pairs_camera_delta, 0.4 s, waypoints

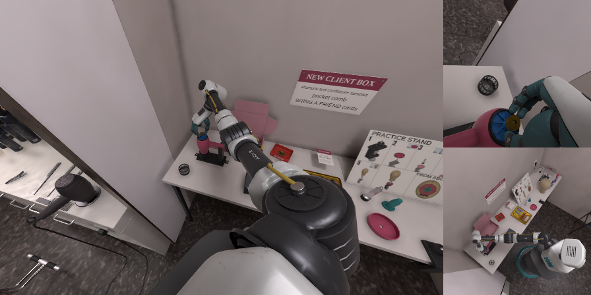R -106 -80 802, 0 68 73, -88 34 -32, 25, tips 15 27 124, 24 67 125, 7 67 125, -10 40 66, -21 40 59. Base. Head -45 47. Camera 738, 0 -68 -73

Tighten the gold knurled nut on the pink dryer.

position x=+0 y=+1 z=+0 rotation rx=-0.1 ry=+0.2 rz=+0.1 grip=-10 thumb thumb_x=+0 thumb_y=+5 thumb_z=+0 index index_x=+0 index_y=-5 index_z=+0 middle middle_x=+0 middle_y=-6 middle_z=+0 ring ring_x=+0 ring_y=+0 ring_z=+0 little little_x=+0 little_y=+0 little_z=+0 | base forward=+0 left=+0 turn_left=+0.0 | head pan=+0.2 tilt=-0.1
